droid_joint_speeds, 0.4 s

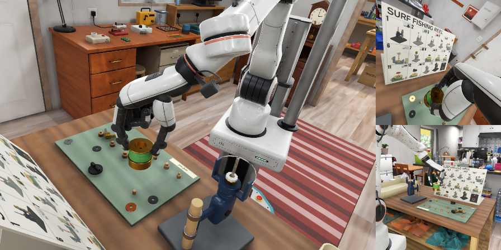R joints 3 6 103 -59 70 64, 621 -154 158, 1 0 -100, 35 -94 1, 26, tips 21 34 176, 21 98 178, 9 64 89, -14 61 79, -31 59 72. Torso joints 440. Base. Camera 1015 96 520, -79 -30 -53, -43 89 15

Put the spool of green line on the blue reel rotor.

[-0.35, -0.15, -0.26, -0.15, 0.66, -0.22, 0.92, 0.000, 0.000, 0.000, 0.000, 0.000, 0.000, 0.000, 0.000, 0.000, 0.000, 0.000, 0.000, 0.000, 0.000, 0.000, 0.000, 0.000, 0.000, 0.000]
